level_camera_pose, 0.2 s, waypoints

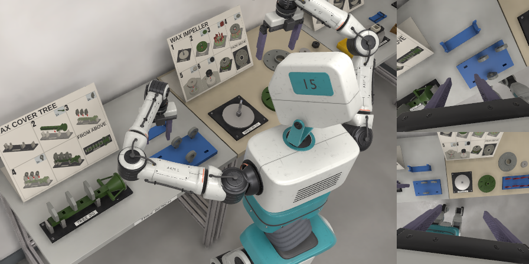R 361 1165 1373, 0 100 0, 89 0 46, 128. L -49 1470 1192, -1 100 0, 95 1 30, 70. Base. Camera 1631, 6 77 64, 100 -7 0
R590791593500600500589500546128 L488868548499600500595501530070 B500500500

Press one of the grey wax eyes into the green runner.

L496868555499600501589500545065
